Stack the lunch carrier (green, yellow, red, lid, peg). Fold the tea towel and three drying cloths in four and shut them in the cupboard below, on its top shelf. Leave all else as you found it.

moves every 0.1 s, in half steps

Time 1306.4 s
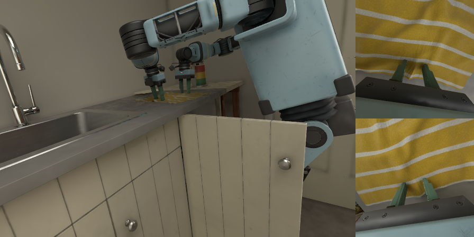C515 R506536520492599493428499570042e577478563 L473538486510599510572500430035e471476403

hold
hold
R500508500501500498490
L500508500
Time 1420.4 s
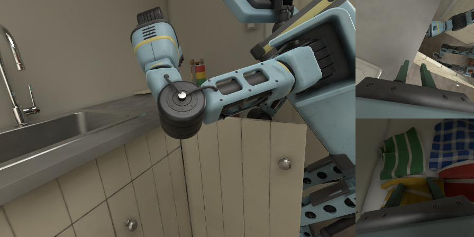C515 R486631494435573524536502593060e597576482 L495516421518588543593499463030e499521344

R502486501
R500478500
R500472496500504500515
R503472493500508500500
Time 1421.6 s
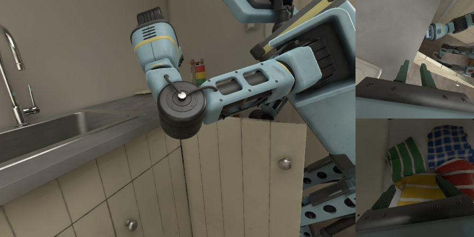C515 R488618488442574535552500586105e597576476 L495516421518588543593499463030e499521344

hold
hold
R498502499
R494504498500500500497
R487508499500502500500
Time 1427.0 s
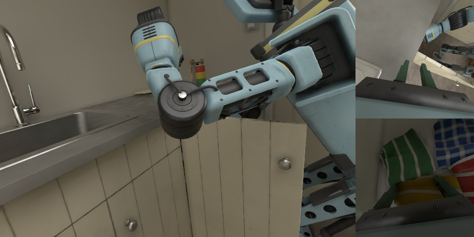C515 R479631488443573538554499584098e581561476 L495516421518588543593499463030e499521344

R503506499
hold
hold
R504506500
R510508496
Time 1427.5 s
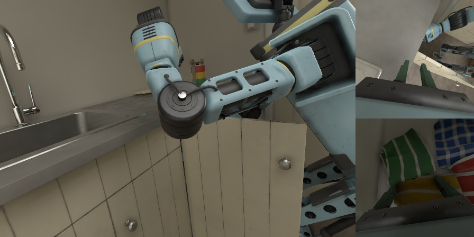C515 R479631488443573538554499584098e581562476 L495516421518588543593499463030e499521344

R517508490
R522508485
R522510485
R523510486
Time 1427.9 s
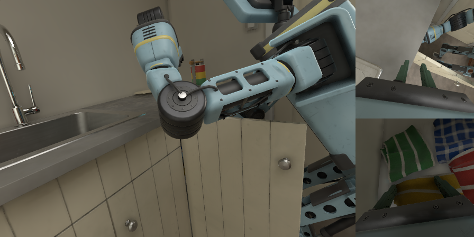C515 R482631485443573538554499584098e585566477 L495516421518588543593499463030e499521344

R523510486
R523510486
R523510486
R523512488
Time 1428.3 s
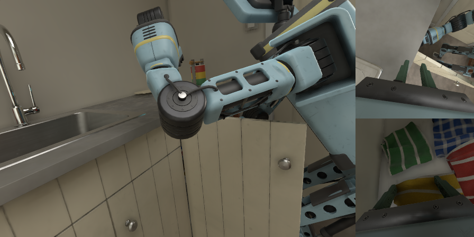C515 R487631482443573538554499584098e590571477 L495516421518588543593499463030e499521344

R523512486
R523510486
R523510486
R523512488
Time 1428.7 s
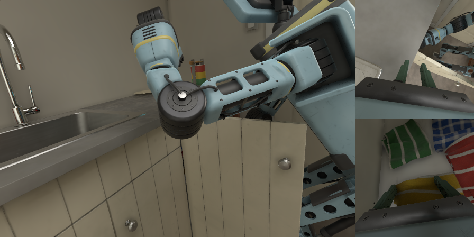C515 R490631479443573538554499584098e594574477 L495516421518588543593499463030e499521344

R523512486
R525510487
R525510487
R523510486
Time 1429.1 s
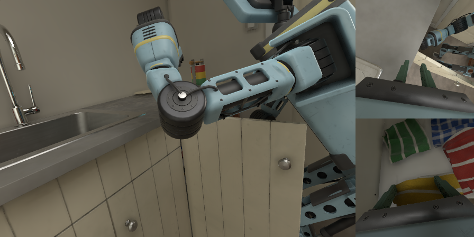C515 R495631476443573538554499584098e599577476 L495516421518588543593499463030e499521344

R522510485499500497500
R523510486
R523510488
hold
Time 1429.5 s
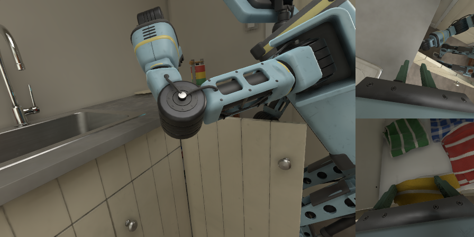C515 R498631473443573538554499584098e602579475 L495516421518588543593499463030e499521344

R507510499
hold
hold
R504512500
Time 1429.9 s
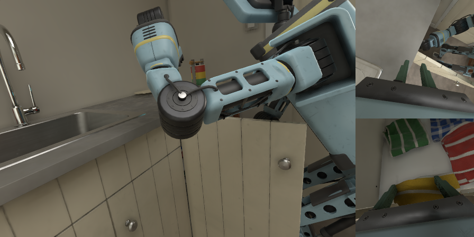C515 R498631473443573538554499584098e603579475 L495516421518588543593499463030e499521344

hold
R504510500
hold
hold
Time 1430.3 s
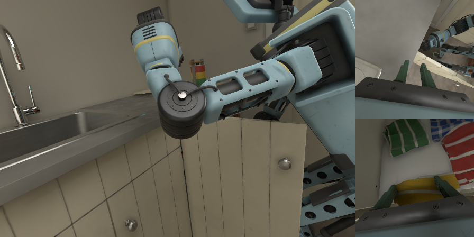C515 R498631473443573538554499584098e603579475 L495516421518588543593499463030e499521344

hold
hold
R501510503
R494510508
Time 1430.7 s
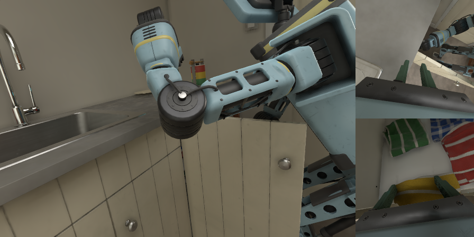C515 R498631473443573538554499584098e602579475 L495516421518588543593499463030e499521344

R488512512499498497500
R486510513499496497500
R486510513499496497500
R485510515
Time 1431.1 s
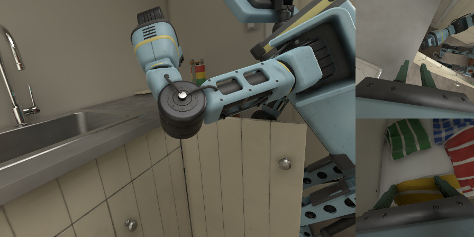C515 R495631475442573536552499585098e600578476 L495516421518588543593499463030e499521344

R485510515500498500500
R487510516500496500500
R487510514499496497500
R485510515
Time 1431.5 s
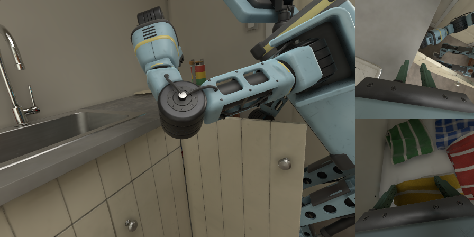C515 R491631478441573534550499587098e597576477 L495516421518588543593499463030e499521344

R485510515499498497500
R486510513500496500500
R487510514500496500500
R487510516
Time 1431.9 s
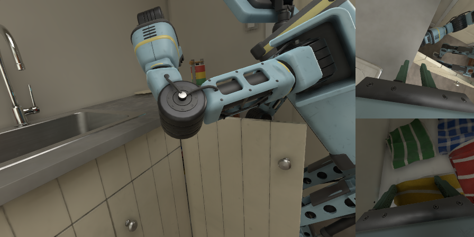C515 R488631480440573533548499588098e595574478 L495516421518588543593499463030e499521344

R488510512499498497500
hold
hold
hold
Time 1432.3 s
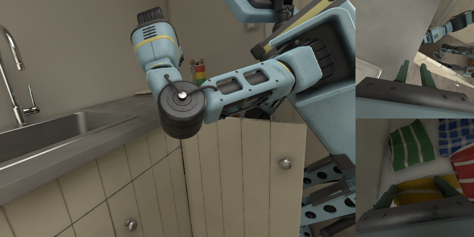C515 R487631481440573532547499588098e593573479 L495516421518588543593499463030e499521344

hold
R502504501
R501504503
R501498503
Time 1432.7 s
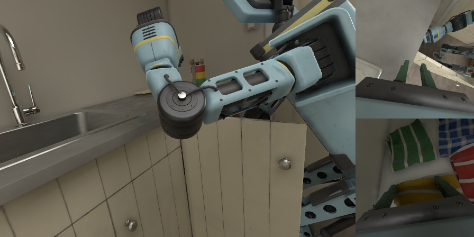C515 R487631481441574532547499588098e593573479 L495516421518588543593499463030e499521344

R503488503
R501480503
R502474501
R504474500
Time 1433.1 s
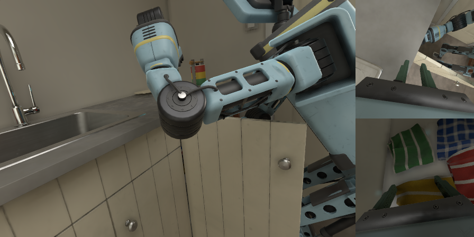C515 R487626481441574532547499588099e594574480 L495516421518588543593499463030e499521344

R510476498499500502495
R520476493501498503500
R533476488501496503496
R542474488503496503500
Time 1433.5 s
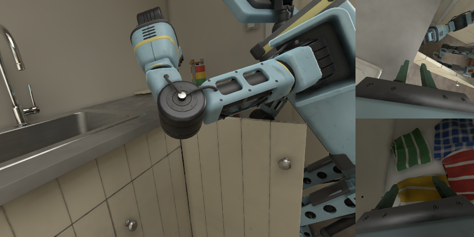C515 R493621480439573531545500589090e600578481 L495516421518588543593499463030e499521344

R546476485502496505496
R546480483502496505500
R545484480502496505496e545520511
R543492477502496505500
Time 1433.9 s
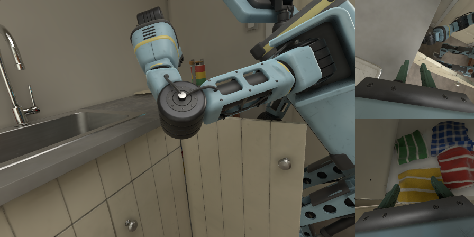C515 R503617476435569531542500591082e611583483 L495516421518588543593499463030e499521344

R541502476503496508497
R541508474503496508500
R540510472503496508497
R537510474503498508500
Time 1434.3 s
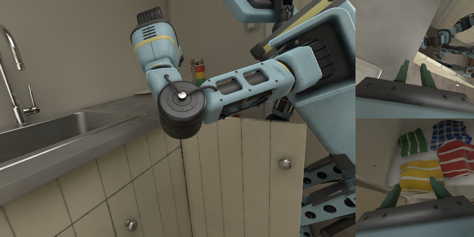C515 R512618470430565530540500592076e621587483 L495516421518588543593499463030e499521344

R532510477503498508500
R522506485
R512504492
hold
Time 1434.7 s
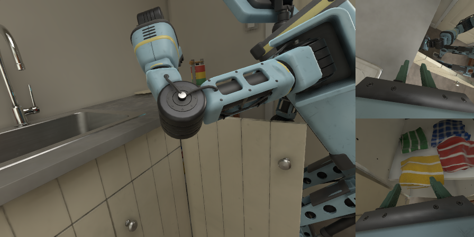C515 R516619467428562531539500592076e626588481 L495516421518588543593499463030e499521344

R501502498
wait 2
R500500500502498501500
R503502499506496501500
R503506499512492498500
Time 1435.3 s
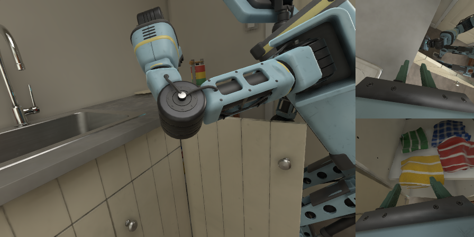C515 R516620467428562531538498593076e627588482 L495516421518588543593499463030e499521344

R505508498518490494504e496498514
R505510498522486494500
R505512498524484495500
R506512496526484496500
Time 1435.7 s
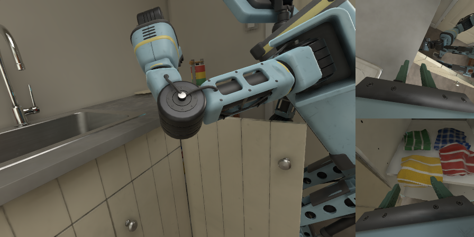C515 R518622467427559533528482594080e626588484 L495516421518588543593499463030e499521344

R506512496527484494504
R506512496525484493500
R506512496524486495500
R506510496526486496500
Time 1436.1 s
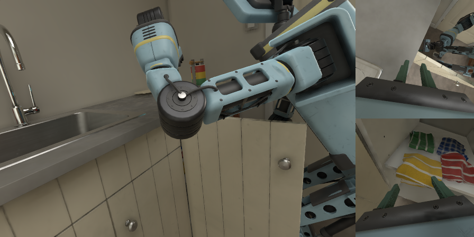C515 R519624466425557535517466592084e626588486 L495516421518588543593499463030e499521344

R508512497525484493504
R508512497525484493500
R506512496524484495500e492496514
R504510495524484495500
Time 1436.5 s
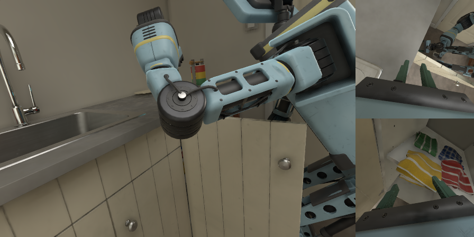C515 R520627465423552537504446584088e625587488 L495516421518588543593499463030e499521344

R503510497527484494505
R503512497527484494500
R500512500524484495500
R497512501524484495500
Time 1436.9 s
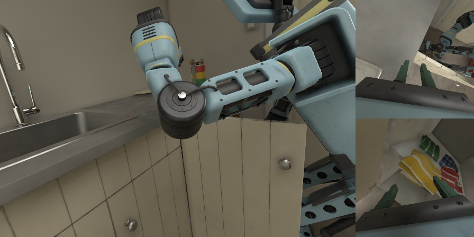C515 R521629464421548537491431572093e624586490 L495516421518588543593499463030e499521344

R497510501524484495504
R498510499524484495500
R496512500524484495500
R496512500527484494500
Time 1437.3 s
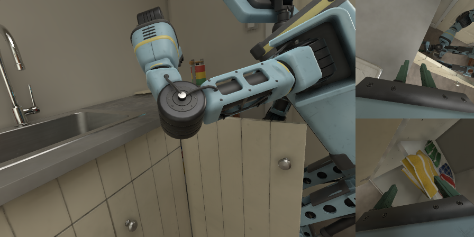C515 R520631464418545536482420558097e622586492 L495516421518588543593499463030e499521344

R497510501527484494504
R498510499524484495500
R497512501524484495500e486494512
R496512498524484495500
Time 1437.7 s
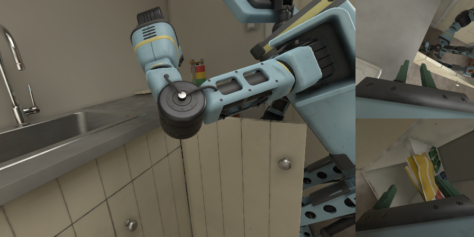C515 R519634464416541534472411536101e620584494 L495516421518588543593499463030e499521344

R496512500524484495505
R495510502524486495500
R492510503519488495500
R482506506512492497500
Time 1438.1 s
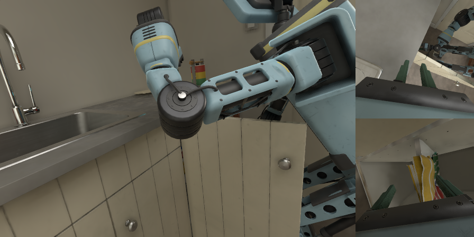C515 R518636465414539532465408517106e617583495 L495516421518588543593499463030e499521344

R476504511507496499500
R470504515503498499500
R467502516
R466500518500500500500
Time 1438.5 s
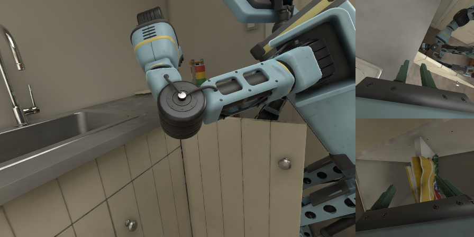C515 R512637468413538532464408513106e613582494 L495516421518588543593499463030e499521344

R467502516
R470504515
R472502514
R481500509
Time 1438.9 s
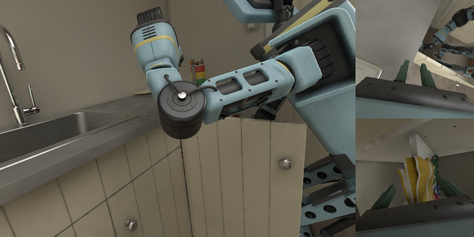C515 R505638471413538532464408513106e608580493 L495516421518588543593499463030e499521344

R491500505
R497500501
hold
hold
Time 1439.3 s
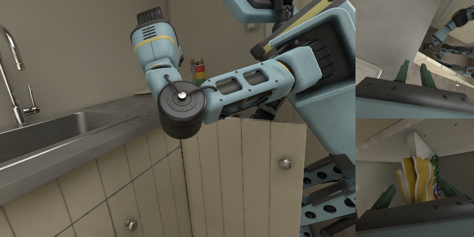C515 R504638472413538532464408513106e608580492 L495516421518588543593499463030e499521344

R506496496505500513491e498500495
R512494492509500525483
R515492491512500529500
R515490491510500528490
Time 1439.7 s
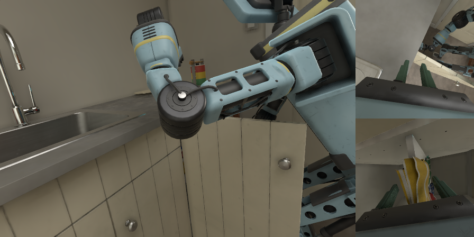C515 R506636470409523533478403508089e608581489 L495516421518588543593499463030e499521344

R509492493506500518500
R502496496502500505492
R500496500502500501500
R499496502500500500491
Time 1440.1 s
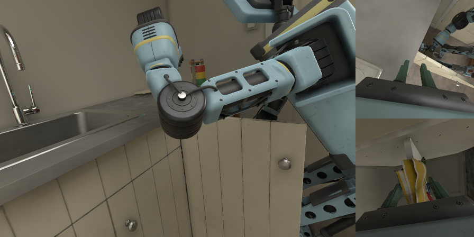C515 R507635469407514534486401505064e608581487 L495516421518588543593499463030e499521344

R499496502500500500500
R500496500500500500491
hold
R503498499500500500491
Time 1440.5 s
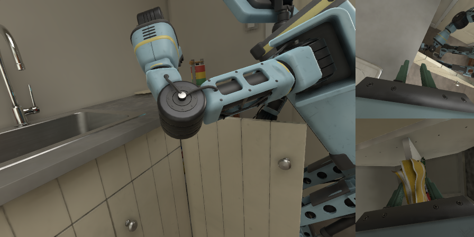C515 R507634469407515534486401505053e608581488 L495516421518588543593499463030e499521344

R503496499
R503496499500500500491
R503496499
R505496498500500500491
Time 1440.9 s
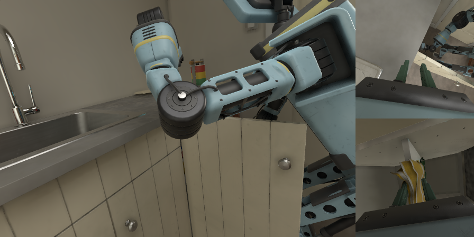C515 R507633469407515534486401505035e609581489 L495516421518588543593499463030e499521344

hold
R503498499500500500490
R503496499
R503496497500500500492
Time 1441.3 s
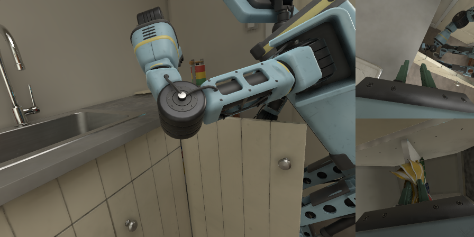C515 R508633469407515534486401505010e610582490 L495516421518588543593499463030e499521344

R503496497
hold
R502498501
R501498498500500500497
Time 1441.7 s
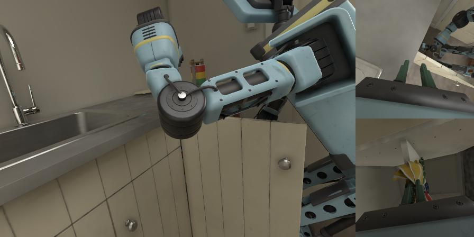C515 R509632469407515534486401505005e610582490 L495516421518588543593499463030e499521344

R501500498
hold
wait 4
R500498500497500501500
R498494499495500502500
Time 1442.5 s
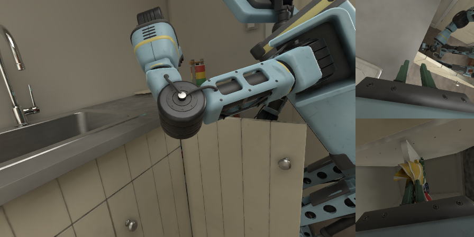C515 R509632468407515534486401506005e610582490 L495516421518588543593499463030e499521344

R496488500489500506500
R496484500483500508500
R494480499480500511500
R494476499477500512500
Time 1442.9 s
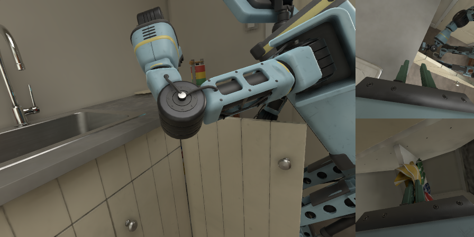C515 R508629468406513532492402517005e611582492 L495516421518588543593499463030e499521344

R493476501477498512500
R494476499477498512500
R492476499477500512500
R494480499480500511500
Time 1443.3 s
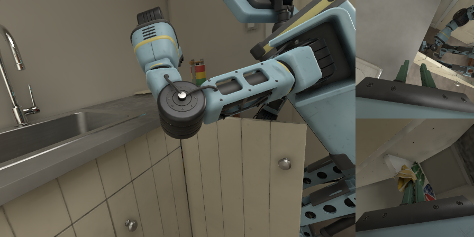C515 R506623468405510529501406533005e612581494 L495516421518588543593499463030e499521344

R496486500486500507500
R498492499492500503500
hold
hold
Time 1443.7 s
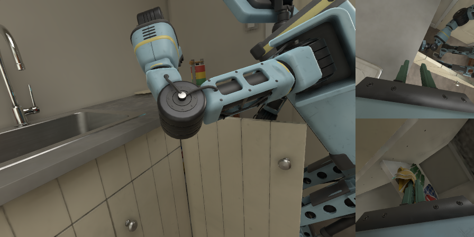C515 R506621468405509529504408540005e612581495 L495516421518588543593499463030e499521344

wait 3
R500502500501500498500
R502506501504500495500
R502512501509498489500e496496509
R504518502512496481500
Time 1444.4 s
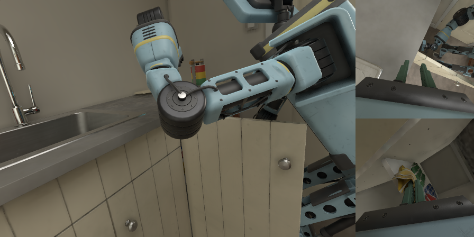C515 R506623468405512528499407536005e612581496 L495516421518588543593499463030e499521344

R504520502514496478500
R506522502515496476500
R506520502515498476500
R506518501515498476500
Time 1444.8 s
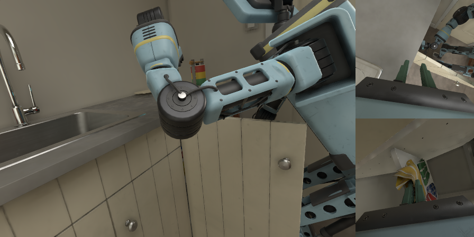C515 R507627469407525528482405526005e612581497 L495516421518588543593499463030e499521344

R506514501512498477500
R506512501511500479500
R504512500510500481500
R504510500509498484500
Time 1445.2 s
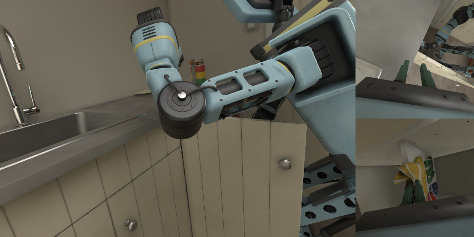C515 R508630468412537530466407517005e611580498 L495516421518588543593499463030e499521344

R504506502507498490500
R502504501505500493500
hold
hold
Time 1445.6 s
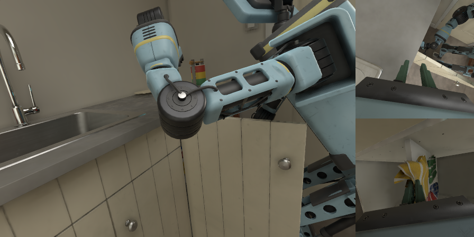C515 R509631468414541531461409514005e610580498 L495516421518588543593499463030e499521344

hold
R500502500499500497510
R500502500498500495515
R500502500498500495500
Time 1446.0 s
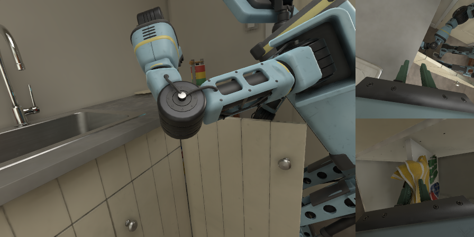C515 R509631468415543531459410515020e610580498 L495516421518588543593499463030e499521344

R499504502498500495510
R499504502498500495500
R500504500498500495511
R500508500
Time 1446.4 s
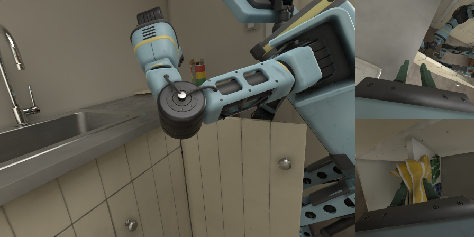C515 R509632469417547530456412516041e610580498 L495516421518588543593499463030e499521344

R499510502499500497511
R500512504
R499510502500500500511
R499510502
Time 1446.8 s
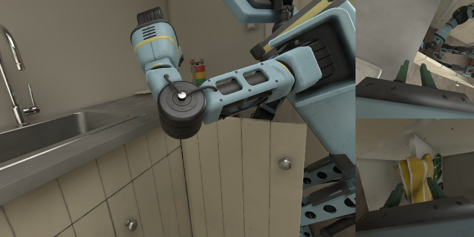C515 R508635469417547530455412516063e610580497 L495516421518588543593499463030e499521344

R499510502500500500511
R499512502
R499510502500500500511
R498510504
